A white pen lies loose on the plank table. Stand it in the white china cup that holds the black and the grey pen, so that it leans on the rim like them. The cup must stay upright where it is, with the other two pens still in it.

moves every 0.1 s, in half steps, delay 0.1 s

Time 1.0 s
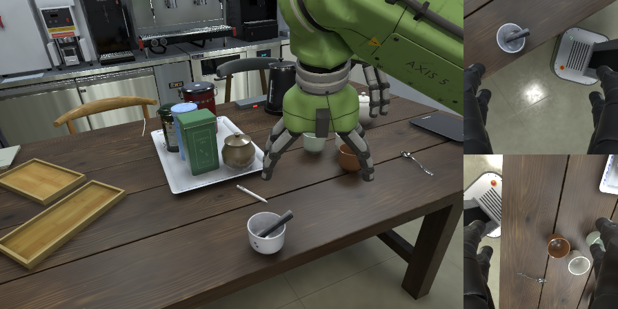C530 R566564416488599496447497585126t518426647i518574647m482574647r482426647e638534389 L529563346508596527599496484126t518574647i518426647m482426647r482574647e590531303

R502500499 L502500499
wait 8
R500498500501498502500
R490498501507488502500t500506500i500494500m500494500r500506500 L506498498
R479500500512478505500t500512500i500489500m500489500r500511500 L514498495
R472502498515474505500t500511500i500489500m500489500r500511500 L519498491
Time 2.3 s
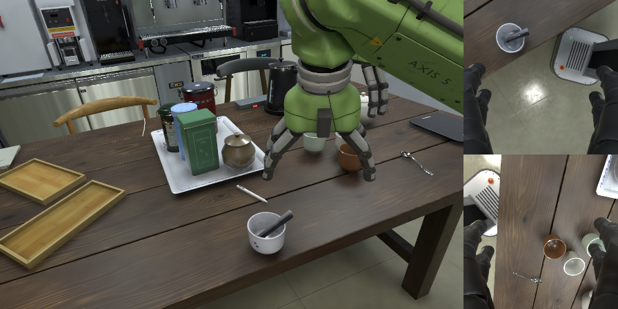C530 R564564416486599499440492580118t518433647i518567647m482567647r482433647e637535390 L530563346508596527599497484126t518574647i518426647m482426647r482574647e592531302

R466502498515474505500t500509499i500490499m500490499r500510499e494506505 L525498489e519508491
R460506497514474504500t500506500i500489500m500489500r500511500 L526500488
R458508497513474502500t500505500i500489500m500489500r500511500 L526500488
R453512498513474502500t500505500i500488500m500488500r500512500 L526500488
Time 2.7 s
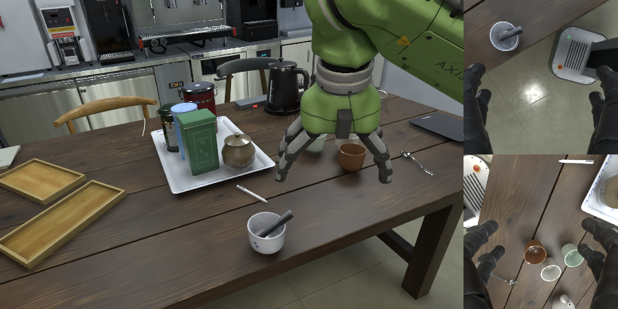C530 R555565415483598507426483565094t518443647i518553647m482553647r482447647e633536393 L535562343507596528599497484126t518574647i518426647m482426647r482574647e597532300

R449516497515474502500t500507500i500489497m500489497r500511497 L525500489
R446520496514474501500t500508500i500489493m500489493r500511493 L522500492
R446524496514474501500t500508500i500487486m500487486r500513486 L516500494
R445528495514474501500t500509497i500488487m500488487r500512487 L510500496
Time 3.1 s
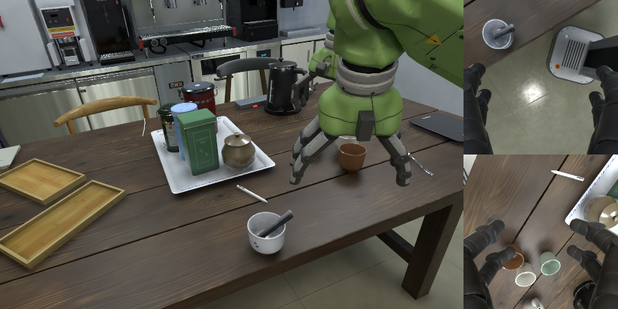C530 R544570415481597514415477547069t518452647i518537639m482537639r482463639e626539395 L540562341508596527599497484126t518574647i518426647m482426647r482574647e601532298

R442532495513474499500t500509493i500489491m500489491r500511491
R442538495511474498500t500509490i500490497m500490497r500510497
R445542495511474498500t500511487i500494499m500494499r500506499 L500500500
R446544496511476498500t500511491i500495500m500495500r500505500
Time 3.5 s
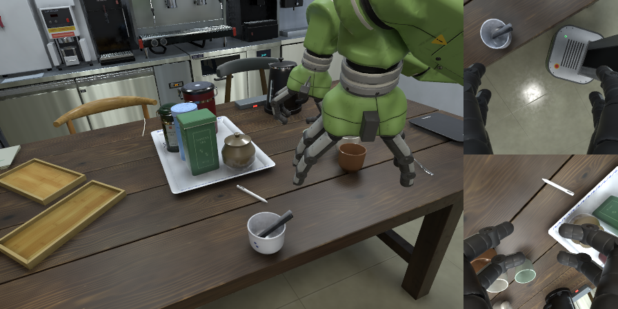C530 R531578413480596519407475527043t518466636i518525631m482525631r482475631e617542395 L540563341508596527599497484126t518574647i518426647m482426647r482574647e602532298

R448548495511476498500t500508495i500495500m500495500r500505500
R449550497510474496500t500506499i500495500m500495500r500505500
R453552498510474496500t500505500
R457552500510476496500t500507500
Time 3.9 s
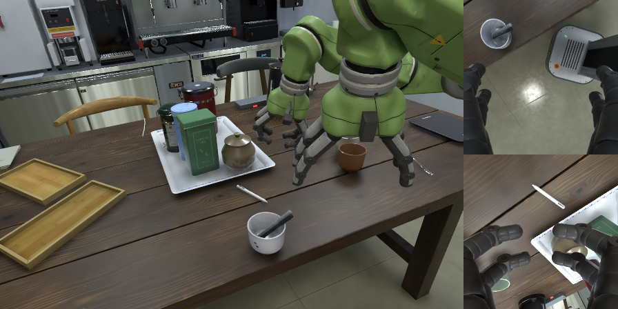C530 R519589413479595523403477507028t518475631i518520631m482520631r482481631e608544395 L540563341508596527599497484126t518574647i518426647m482426647r482574647e601532298

R462554499509476495500t500503499i500498499m500498499r500502499
R464554502509476495500t500505498i500493497m500493497r500507497
R470552505509476495500t500499500i500499500m500499500r500501500
R476550505509474492500t500501501i500502501m500502501r500498501
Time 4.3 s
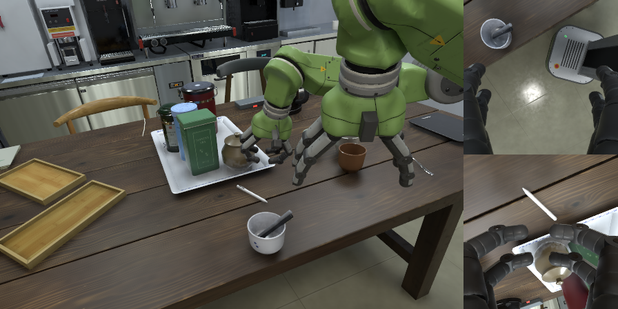C530 R511601413480594526402482488019t518480630i518515629m482515629r482485629e601546395 L540563341508596527599496484126t518574647i518426647m482426647r482574647e601532298

R480550504509474492500
R482546507508476493500
R487542509506476492500t500501500
R489538509506476492500
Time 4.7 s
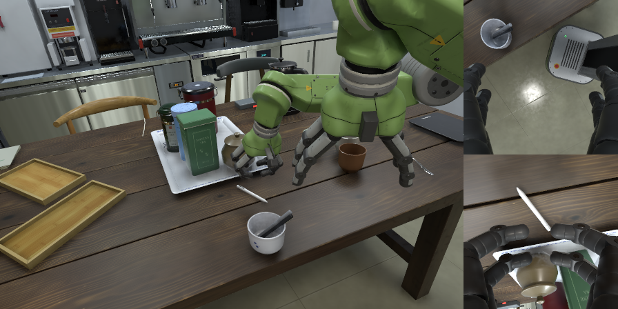C530 R506611414481594528406490469022t518481631i518519631m482519631r482481630e595546395 L540563341508596527599496484126t518574647i518426647m482426647r482574647e602532298

R492534509508476491500
R495528507506476489500
R497522505505478490500
R498514504
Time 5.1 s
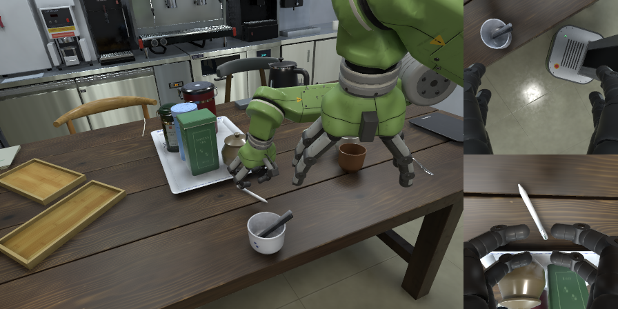C530 R504618416483594530412500452022t518481631i518519631m482519631r482481631e591546395 L540563341508596527599496484126t518574647i518426647m482426647r482574647e602532298

R501502502500496500500
hold
hold
hold
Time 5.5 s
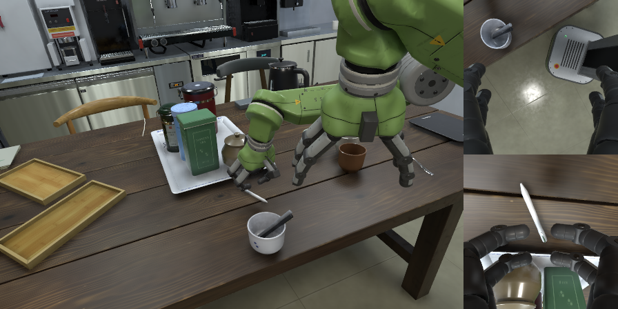C530 R504618416483594530413500451022t518481631i518519631m482519631r482481631e591546395 L540563341508596527599496484126t518574647i518426647m482426647r482574647e602532298

hold
hold
hold
R503498500 L504498499
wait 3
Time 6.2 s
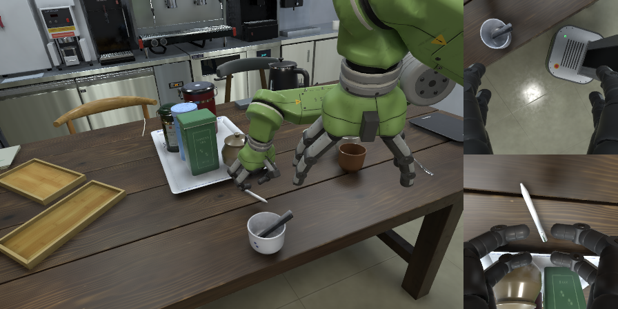C530 R505618416483594530413500451022t518481631i518519631m482519631r482481631e591546395 L540562341508596527599496484126t518574647i518426647m482426647r482574647e602532298

R491510521
R480522541
R477530549500502500500
R480532544
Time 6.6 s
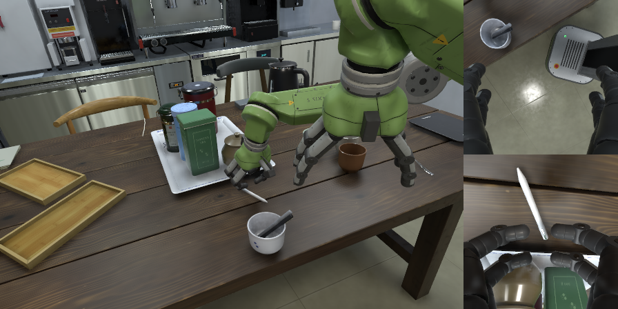C530 R501623423484594530413500451022t518481631i518519631m482519631r482481631e585545398 L540562341508596527599496484126t518574647i518426647m482426647r482574647e602532298

R486536533
R491538521
R498530510
R501518502
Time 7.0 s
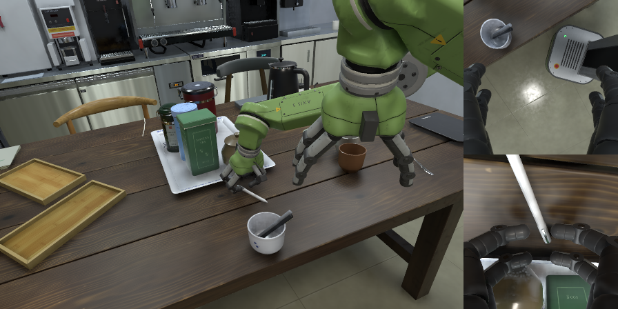C530 R498631428484594530412500452022t518481631i518519631m482519631r482481631e580543400 L540562341508596527599496484126t518574647i518426647m482426647r482574647e602532298

R503508500
hold
R503502500500502500500
Rt500503500i500497500m500497500r500503500
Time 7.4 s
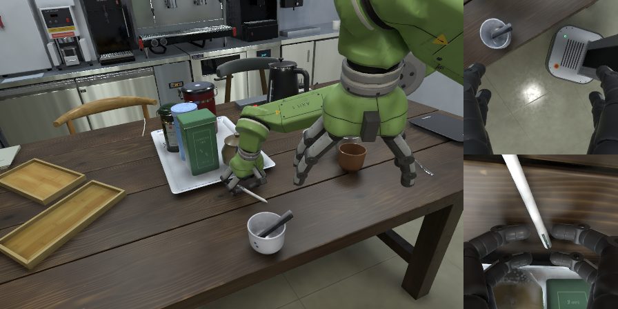C530 R498631428484594530412500452021t518481630i518519630m482519631r482481631e579543401 L540562341508596527599496484126t518574647i518426647m482426647r482574647e602532298

Rt500505500i500495500m500495500r500505500
Rm500495500
Rt500503500i500496500m500495500r500505500
Rt500502501i500496501m500495500r500505500
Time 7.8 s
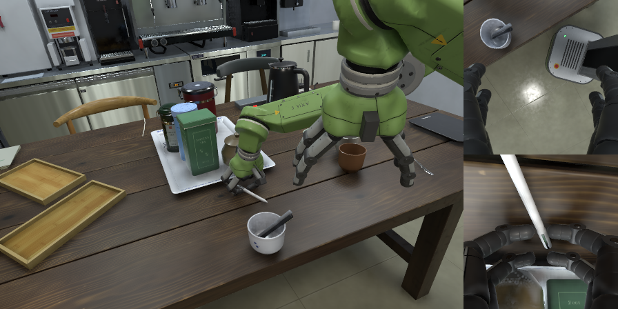C530 R498632428484594530412500452011t518486630i518514630m482514631r482486631e579543401 L540562341508596527599496484126t518574647i518426647m482426647r482574647e602532298

Rt500502501i500496501m500495500r500505500
Rt500503501i500496501m500495500r500505500
Rt500499500i500501500m500495500r500505500
Rt500498500i500501500m500495500r500505500
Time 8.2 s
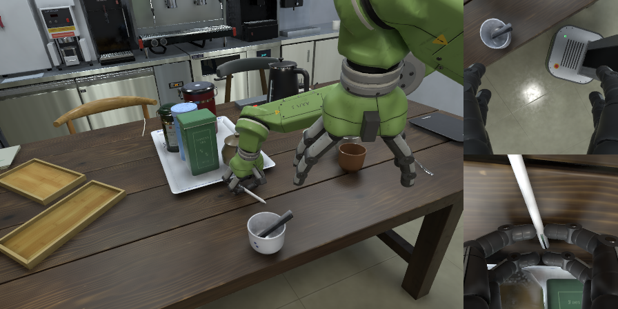C530 R498631428484594530412500452007t518488631i518511631m482508631r482492631e579543401 L540562341508596527599496484126t518574647i518426647m482426647r482574647e602532298

Rt500501499i500496498m500498498r500502498
Rt500504498i500493497m500496496r500504496
Rt500506498i500491496m500493495r500506495
R502498499t500505498m500494496
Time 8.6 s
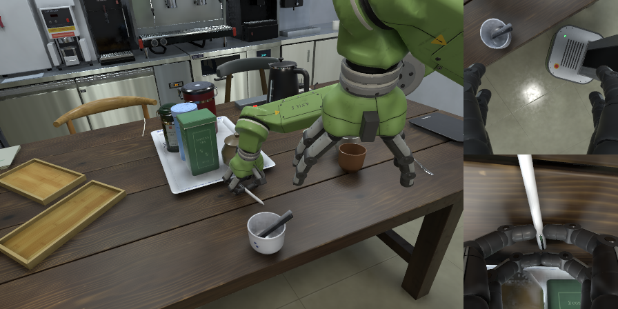C530 R498632428484594530412500452005t518489629i518510630m482506629r482494629e579543401 L540562341508596527599496484126t518574647i518426647m482426647r482574647e602532298

R502492499t500505498i500492496m500494497r500506497
R503484500t500504498i500492496
R503472500t500502499i500495498m500497499r500503499
R500462500i500496498m500498499r500502499
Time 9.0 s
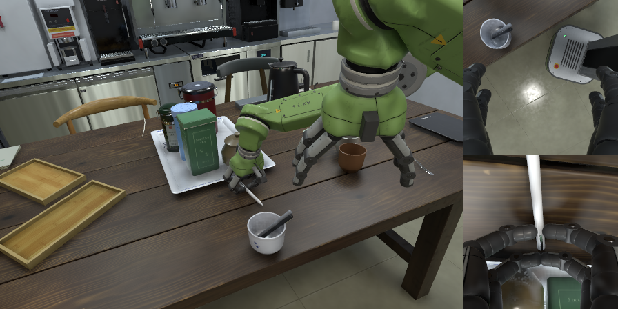C530 R498629428484594530412500452004t518489630i518510630m482506629r482494629e581543400 L540562341508596527599496484126t518574647i518426647m482426647r482574647e602532298

R500458500t500502500
R500456500
R500470500t500503499i500495498m500497499r500503499
Rt500503498i500494497m500496498r500504498
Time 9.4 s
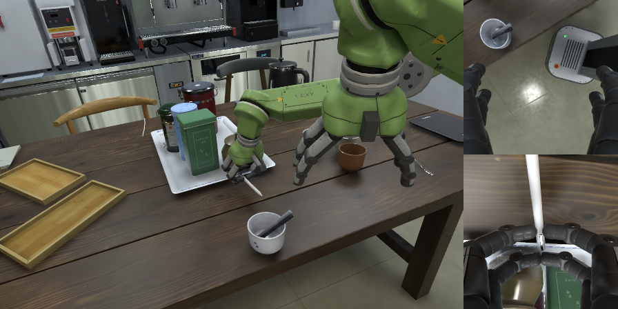C530 R498621428483594530412500452005t518489631i518510631m482506630r482494630e583543400 L540562341508596527599496484126t518574647i518426647m482426647r482574647e602532298

Ri500495497m500497498r500503498
R503500500t500502499i500496498m500498499r500502499
R503494497503498500500
R502466493514484507500
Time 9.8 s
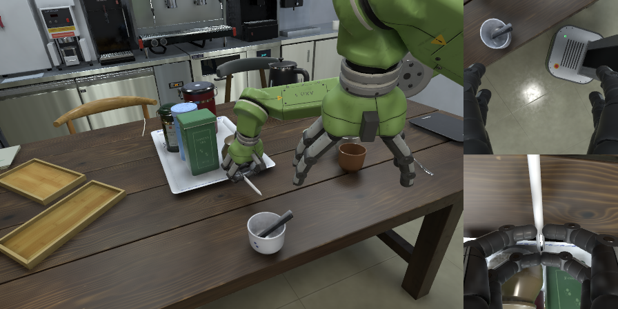C530 R498620428484594530412500452005t518489631i518510631m482506630r482493630e583543400 L540562341508596527599496484126t518574647i518426647m482426647r482574647e602532298

R502436485523472512500
R505422466529466515500i500495497m500497498r500503498e566514472
R503422449530466516500t500503498m500496498r500504498e567510471 Le500500500
R501432431530466519500t500504498i500494497r500505498
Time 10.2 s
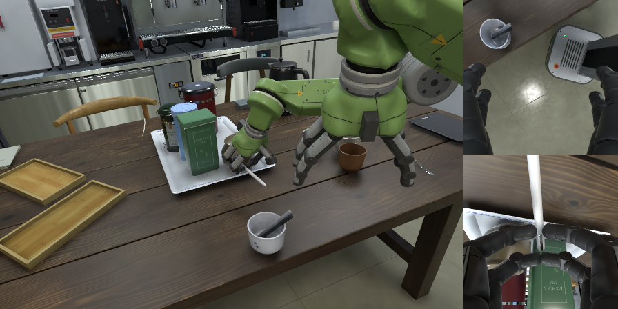C530 R498603420462582543428503431004t518489630i518510631m482506630r482494630e597546395 L540562341508596528599496484126t518574647i518426647m482426647r482574647e602531298

R499442416527466522500i500493496m500495497r500505497
R498452406524466521500t500504498i500492496m500494497r500506497
R498464401521468521500t500505497i500491495m500493496r500507496
R497474396518468524500
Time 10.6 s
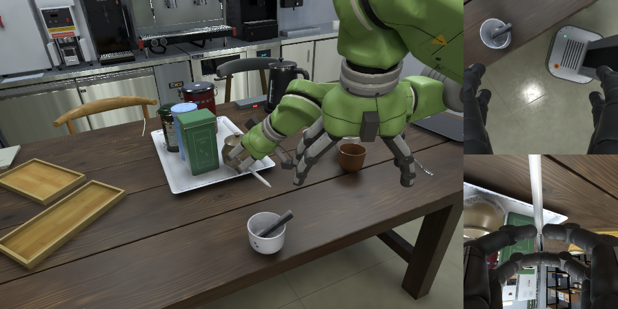C530 R497594402442569544444506417004t518489630i518509631m482506630r482494629e609549390 L540562341508596527599496484126t518574647i518426647m482426647r482574647e602532298

R497482394518468527500t500506497m500493496
R499492395516468528500
R499498398515466529500
R499506411512464532500
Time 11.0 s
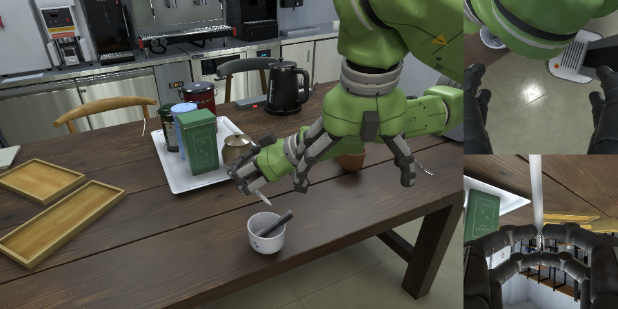C530 R496591380421550535463507407004t518490630i518509631m482506630r482494629e616553389 L540562341508596527599496484126t518574647i518426647m482426647r482574647e602532298

R499510426511466531500
R502508456506478519500
R501502483501490507500
Rt500505497m500494497r500506497
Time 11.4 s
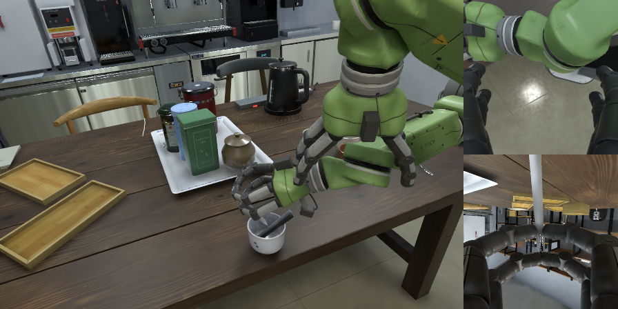C530 R496592369410537523478507403004t518490630i518510631m482506630r482494629e619555390 L540562341508596527599496484126t518574647i518426647m482426647r482574647e602532298

Rt500503499i500494497m500496499r500504499
R501502502t500502499i500495497m500497499r500503499
R506520500
R508538501
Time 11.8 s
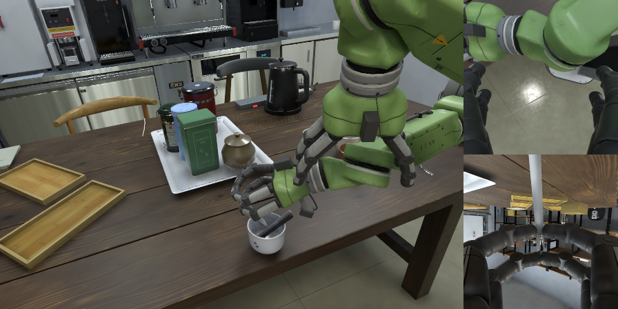C530 R496594369410537523478507403004t518489631i518509631m482506630r482494630e619555390 L540562341508596527599496484126t518574647i518426647m482426647r482574647e602532298

R511548501
R510550499
R508546501
R508542501
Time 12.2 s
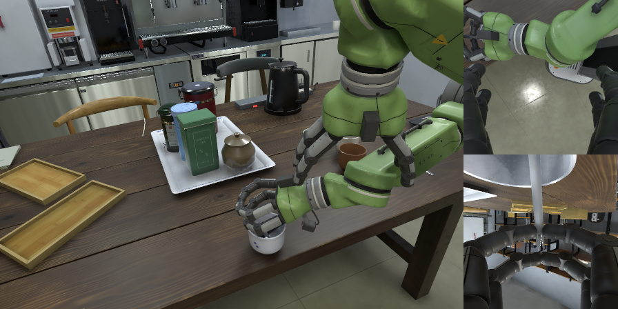C530 R498605369410536523478507403004t518489631i518509631m482506630r482494630e619557390 L540562341508596527599496484126t518574647i518426647m482426647r482574647e602532298

R507532499
R507522499
R506512500
hold
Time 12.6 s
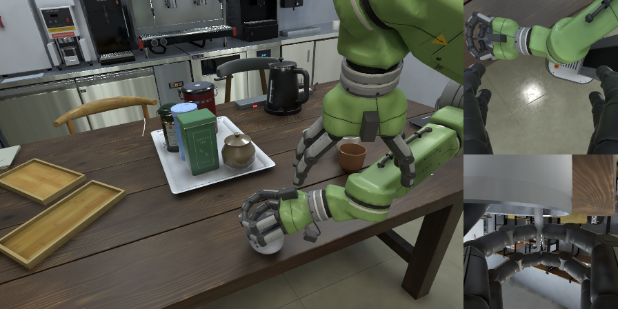C530 R499610369410536523478507403004t518489631i518509631m482506630r482494630e618557389 L540562341508596527599496484126t518574647i518426647m482426647r482574647e602532298

hold
Ri500496498m500498499r500502499
Rt500501500i500499500m500499500r500501500
Rt500499500i500501500m500501500r500499500
Rt500498500m500501500r500499500
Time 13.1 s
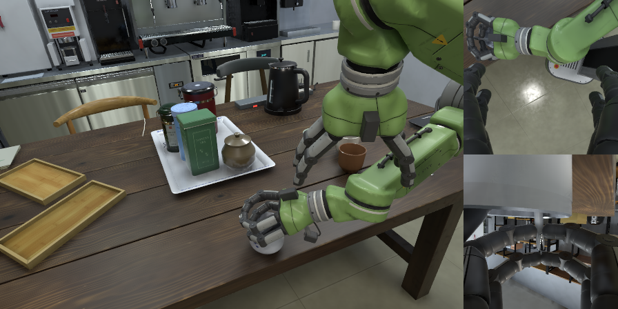C530 R499610369410537523478507403005t518489631i518510631m482507631r482493631e618557389 L540562341508596527599496484126t518574647i518426647m482426647r482574647e602532298

Rt500497500i500503500m500502500r500498500
Rt500494500i500507500m500509500r500491500
Rt500494500i500508500m500510500r500490500
Rt500496500
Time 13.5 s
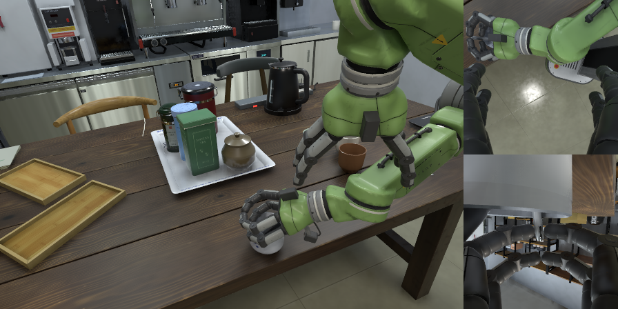C530 R499610369410537523478507403014t518484631i518514631m482512631r482488631e618557389 L540562341508596527599496484126t518574647i518426647m482426647r482574647e602532298

Ri500503500
hold
hold
hold
R502496499
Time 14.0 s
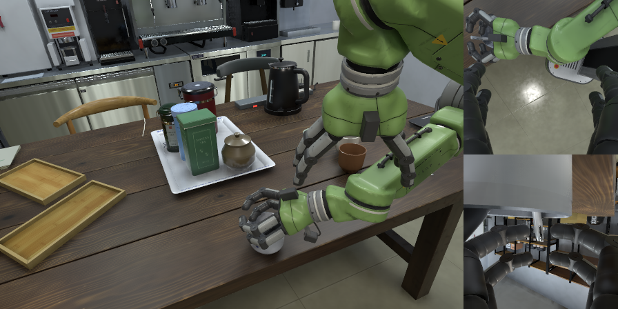C530 R499610369410537523478507403021t518481631i518518631m482518631r482482631e618557389 L540562341508596527599496484126t518574647i518426647m482426647r482574647e602532298

R507480499
R514460501
R524446506
R532438509t500499500i500502500m500502500r500498500
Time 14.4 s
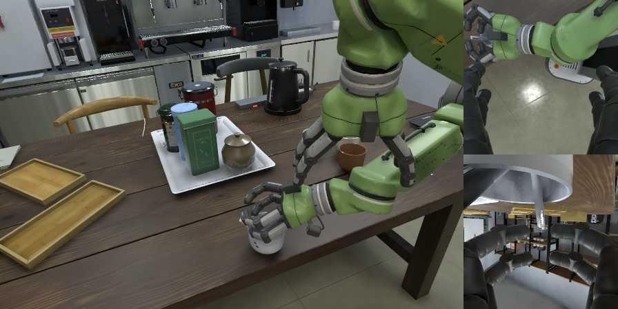C530 R502603369410537522479507403021t518481631i518518631m482518631r482482631e622557392 L540562341508596528599496484126t518574647i518426647m482426647r482574647e602532298

R540434516t500493500i500507500m500508500r500492500
R544432520i500507500r500492500
R547436523
R544444523
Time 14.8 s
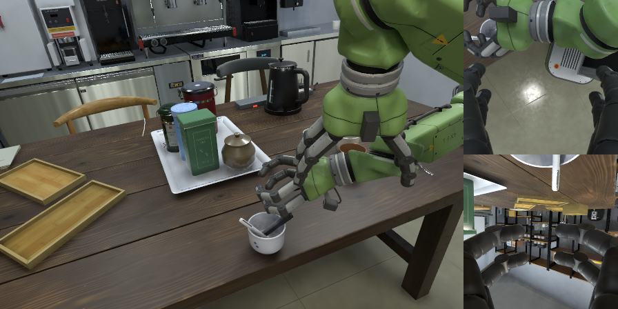C530 R511589373410537522479507403034t518475631i518525631m482525631r482475631e633554398 L540562341508596528599496484126t518574647i518426647m482426647r482574647e602532298

R526466515
hold
R500498500
R500500500501500502500
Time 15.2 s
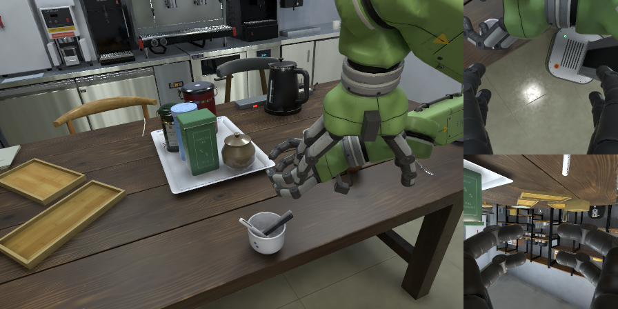C530 R514584375410537522479507403035t518474631i518526631m482526631r482474631e637553400 L540562341508596527599496484126t518574647i518426647m482426647r482574647e602532298

L500500500
hold
hold
hold
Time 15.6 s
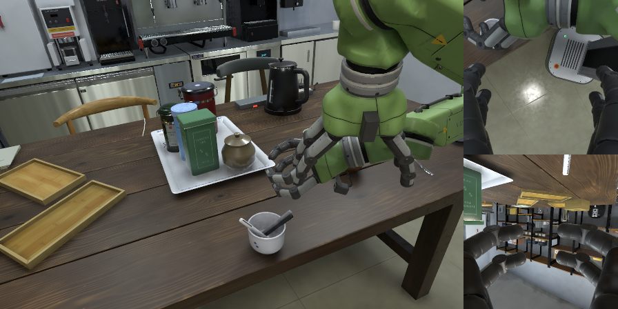C530 R514584375410536522479507403035t518474631i518526631m482526631r482474631e637553400 L540562341508596527599496484126t518574647i518426647m482426647r482574647e602532298

hold
hold
hold
hold
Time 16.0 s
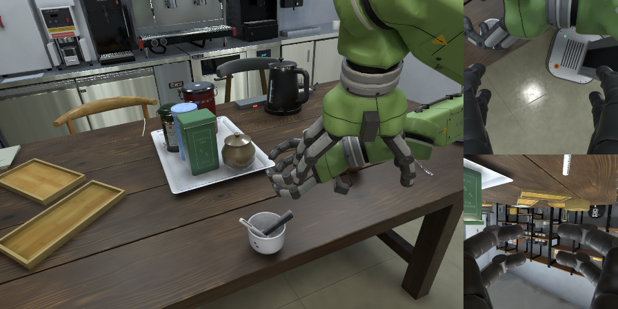C530 R514584375410536522479507403035t518474631i518526631m482526631r482474631e637553400 L540562341508596527599496484126t518574647i518426647m482426647r482574647e602532298

hold
hold
hold
